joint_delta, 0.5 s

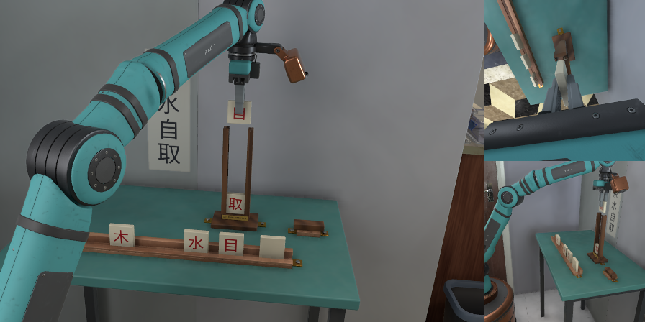R joints 28 25 47 0 107 65, 773 -380 322, 0 0 -100, 100 -6 0, 11. Camera -356 -408 612, 93 1 -36, 3 -100 4

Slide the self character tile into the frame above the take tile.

R499487548500467501498
